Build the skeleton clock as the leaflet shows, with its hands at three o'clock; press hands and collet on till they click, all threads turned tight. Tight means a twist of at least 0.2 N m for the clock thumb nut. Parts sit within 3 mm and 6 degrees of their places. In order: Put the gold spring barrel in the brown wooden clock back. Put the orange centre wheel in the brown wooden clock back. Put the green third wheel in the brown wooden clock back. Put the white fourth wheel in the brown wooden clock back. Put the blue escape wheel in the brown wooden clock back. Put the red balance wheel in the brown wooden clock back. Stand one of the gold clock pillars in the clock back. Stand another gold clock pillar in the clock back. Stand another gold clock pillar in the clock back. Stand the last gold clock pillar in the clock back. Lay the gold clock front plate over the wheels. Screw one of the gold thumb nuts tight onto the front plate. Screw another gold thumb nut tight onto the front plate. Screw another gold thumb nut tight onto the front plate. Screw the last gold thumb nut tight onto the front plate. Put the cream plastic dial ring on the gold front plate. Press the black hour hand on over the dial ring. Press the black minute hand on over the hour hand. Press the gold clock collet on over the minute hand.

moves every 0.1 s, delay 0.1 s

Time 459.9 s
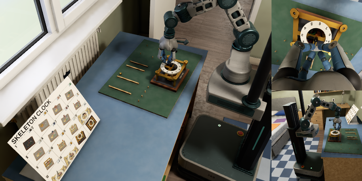C544 R547750573500600500415500447019t500480658i519500657m500519657r481500657e619654572

R447516504
R446517504500502501500
R447517505
R447517505500502501500e440539507
R446517505501502501500
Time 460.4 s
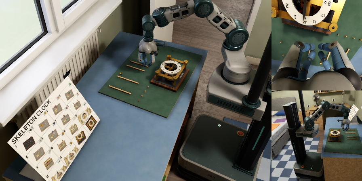C544 R519758575501600499414501449021t500480657i520500658m500520657r480500657e593667574

R447517505501502502500
R447517504501502502500
R448516505500502501500
R451515504500502501500
R457514503501502501500
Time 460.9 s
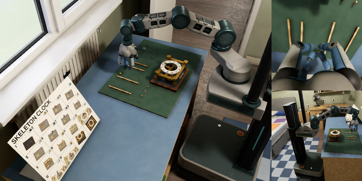C544 R490766578502600499412501453021t500480657i520500658m500520657r480500657e566683574

R470510502
R482507501
R493503501
hold
hold
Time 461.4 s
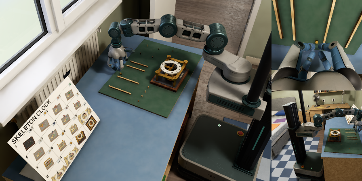C544 R477770579501600500411501454021t500480657i520500658m500520657r480500657e551693570

hold
hold
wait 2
R503500499
hold
hold
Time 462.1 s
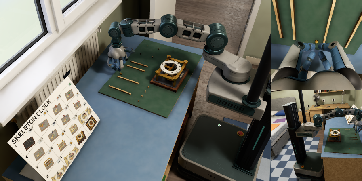C544 R477770579501600500411501454021t500480657i520500658m500520657r480500657e551693570

hold
R507505498
R509510497e496515501
R511517497
R512522497
R509520498500501501500
